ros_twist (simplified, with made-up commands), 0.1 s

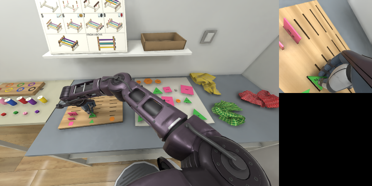R 537 87 50, -39 -3 -92, 89 -27 -37, 0, tips 13 32 104, 19 45 105, 6 45 105, -9 35 50, -18 34 46. Base. Head -28 47. Camera 122 -38 561, 60 -32 -73, -47 -88 0

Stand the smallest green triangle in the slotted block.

twist: {linear: {x: -0.014, y: 0.015, z: 0.001}, angular: {x: -0.23, y: -0.61, z: 0.00}}
gripper: {position: 0.000}
thumb: {thumb_x: 0.000, thumb_y: 0.000, thumb_z: 0.000}
index: {index_x: 0.000, index_y: 0.000, index_z: 0.000}
middle: {middle_x: 0.000, middle_y: 0.000, middle_z: 0.000}
ring: {ring_x: 0.000, ring_y: 0.000, ring_z: 0.000}
little: {little_x: 0.000, little_y: 0.000, little_z: 0.000}
cmd_vel: {linear: {x: 0.000, y: 0.000}, angular: {z: 0.00}}
head: {pan: 0.00, tilt: 0.00}
